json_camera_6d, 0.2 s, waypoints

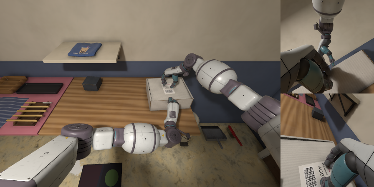R 209 -68 944, -2 72 69, -82 -41 40, 36, tips 22 30 153, 30 86 155, 6 86 154. L 208 77 849, 9 -20 98, -6 98 21, 14, tips 21 -41 153, 30 -76 155, 6 -75 154. Base. Head 0 43. Camera 1503, 0 -73 -68
{"right": {"position": [0.209, -0.068, 0.944], "rotation": [-0.571, 0.564, -0.597, -0.821, -0.406, 0.401], "gripper": 0.036, "thumb": [0.022, 0.030, 0.153], "index": [0.030, 0.086, 0.155], "middle": [0.006, 0.086, 0.154]}, "left": {"position": [0.208, 0.077, 0.849], "rotation": [0.994, 0.074, -0.076, -0.057, 0.977, 0.208], "gripper": 0.014, "thumb": [0.021, -0.041, 0.153], "index": [0.030, -0.076, 0.155], "middle": [0.006, -0.075, 0.154]}, "base": [0.000, 0.000, 0.000], "head": [-0.001, 0.752]}

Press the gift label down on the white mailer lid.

{"right": {"position": [0.210, -0.066, 0.943], "rotation": [-0.570, 0.562, -0.599, -0.821, -0.406, 0.401], "gripper": 0.036, "thumb": [0.021, 0.029, 0.153], "index": [0.030, 0.087, 0.155], "middle": [0.006, 0.086, 0.154]}, "left": {"position": [0.207, 0.078, 0.851], "rotation": [0.994, 0.073, -0.077, -0.056, 0.977, 0.205], "gripper": 0.014, "thumb": [0.021, -0.041, 0.153], "index": [0.030, -0.075, 0.155], "middle": [0.006, -0.075, 0.154]}, "base": [0.000, 0.000, 0.000], "head": [-0.003, 0.752]}
